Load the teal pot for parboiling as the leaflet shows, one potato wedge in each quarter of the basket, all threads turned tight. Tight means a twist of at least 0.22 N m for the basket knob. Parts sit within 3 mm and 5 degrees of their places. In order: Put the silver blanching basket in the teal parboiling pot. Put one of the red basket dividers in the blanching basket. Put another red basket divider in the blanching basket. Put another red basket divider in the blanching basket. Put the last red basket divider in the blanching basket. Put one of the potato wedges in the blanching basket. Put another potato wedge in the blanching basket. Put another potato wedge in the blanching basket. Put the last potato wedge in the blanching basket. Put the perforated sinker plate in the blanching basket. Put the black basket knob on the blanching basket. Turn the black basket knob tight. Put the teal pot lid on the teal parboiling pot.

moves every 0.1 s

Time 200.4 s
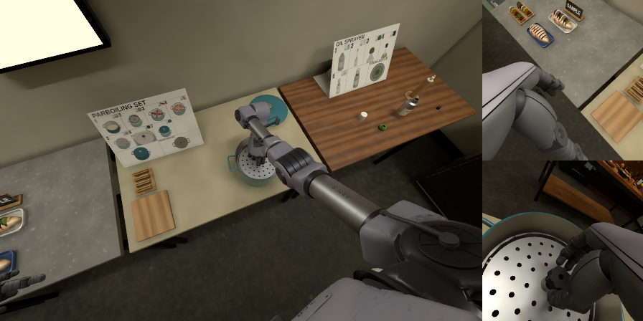C566 R524706347501600500500500400039t515520624i523574625m505574626r489540566l473538559e540628302 L385624237540586532590456505096t515512623i526395624m505394625r484394622l460398603e398556140 E465566

hold
Rt500503500i500496500m500496499
Rt500504500i500495500m500494499
Rt500504500i500495500
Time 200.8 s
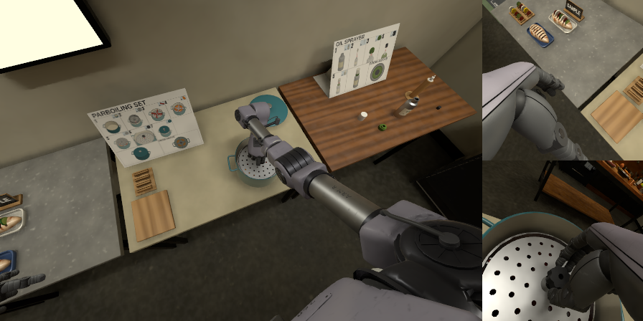C566 R524706347501600500499500400032t515522624i523570625m505570625r489540566l473538559e539628302 L385624237540586532590456505096t515512623i526395624m505394625r484394622l460398603e398557140 E465566

R500500500500502500500t500499500i500495500m500496500
R500500500500510500500t501502500i500498500m500499500
R500500500500519500500t501509498i500496499m500497499r500500499l500500499
R500500500500529500500t502516497i500494498m500495498r500500497l500500497
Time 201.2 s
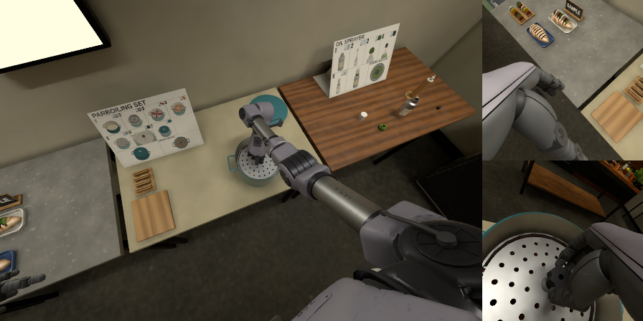C566 R524706347501600500480500402030t515524624i522568626m505568625r489540565l473538559e543630301 L385624237540586532590456505096t515512623i526395624m505394625r484394622l460398603e398557140 E465566

R500500500501538500500t501517496i499492498m500493498
R500500500501546501500t501517496i499490498m500492498r500500497l500500498
R500500500501552501500t502516496r500500497l500500498
R500500500500554501500l500500498
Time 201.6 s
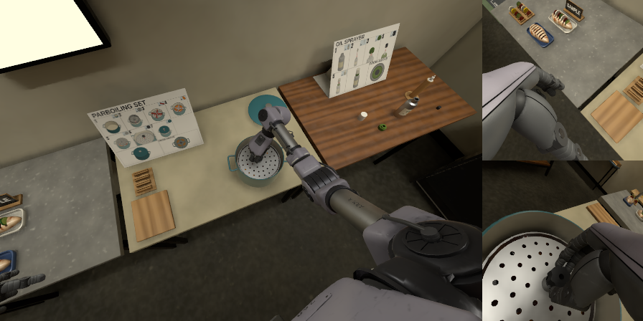C566 R524706347502600500421502438028t514525624i522568626m505568625r489540561l473538555e561640293 L385623237540586532590456505096t515512623i526395624m505394625r484394622l460398603e398557140 E465566

R500500500501555502500m500492497r500500497l500500498
R500500500501556501500
R501500500501555501500r500501497l500501498
R501500500501556501500
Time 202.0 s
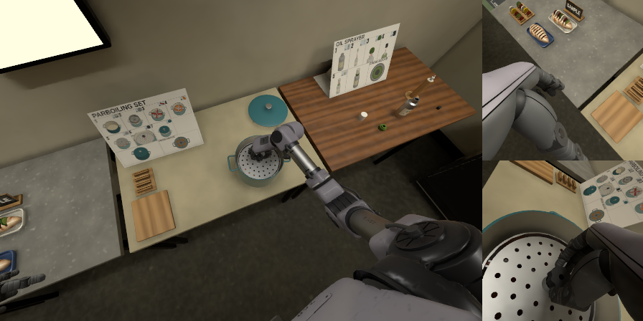C566 R524706347502600499401502515028t514525624i522568626m505568625r488541558l473538553e579648276 L385623237540586532590456505096t515512623i526395624m505394625r484394622l460398603e398557140 E465566

R500500500502555501500
R500500500502555500500t503517496r500501499l500501498
R500500500502555500500
R500500501502556499500
